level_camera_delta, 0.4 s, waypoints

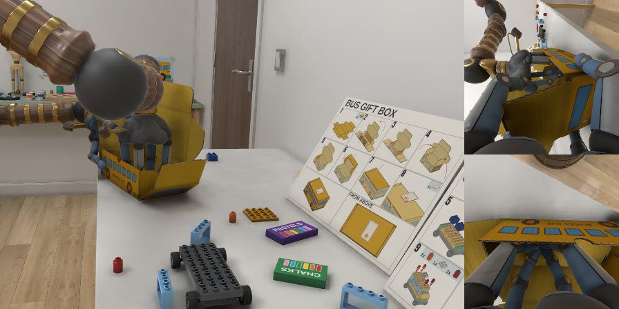R -203 351 1117, 2 100 2, 10 -2 99, 3, tips 0 -12 177, 10 0 177, 0 10 177, -10 -1 177. L -280 263 1224, 63 14 -76, -59 72 -36, 103, tips 0 97 179, 23 -1 168, 1 -25 169, -105 -10 177. Base. Camera 371, 1 23 97, 100 -6 0

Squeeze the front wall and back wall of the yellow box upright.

R498511500500499500497t500504498i492500495m500492496r508501496 L488499503505501494510t500491501i521500510m498479509r512515505 B500500500
